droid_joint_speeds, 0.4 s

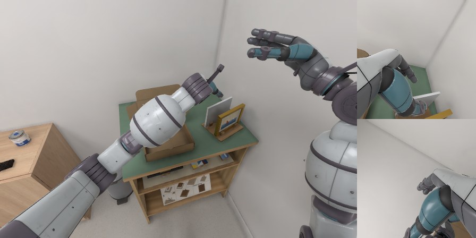R joints 26 25 19 141 58 -63 90, 542 -226 1425, 40 91 11, 91 -41 3, 119, tips 21 -14 152, 30 130 154, 6 130 155. L joints 58 9 -52 101 10 -74 105, 751 -208 1157, 33 -72 -62, -91 -42 1, 33, tips 21 -20 153, 22 -92 155, 9 -54 93. Torso joints 560. Base. Head -3 42. Camera 123 -3 1547, 74 -4 -67, -5 -100 0

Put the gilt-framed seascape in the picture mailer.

[0.01, 0.00, -0.01, 0.00, -0.01, 0.00, 0.00, 0.00, 0.000, 0.000, 0.000, 0.000, 0.000, 0.000, 0.000, 0.000, 0.000, 0.13, -0.31, -0.40, -0.40, -0.57, -0.27, 0.00, 0.76, 0.000, -0.003, 0.003, -0.002, -0.017, 0.002, 0.000, -0.001, 0.004, -0.001, 0.000, 0.000, 0.000, 0.00, 0.00]
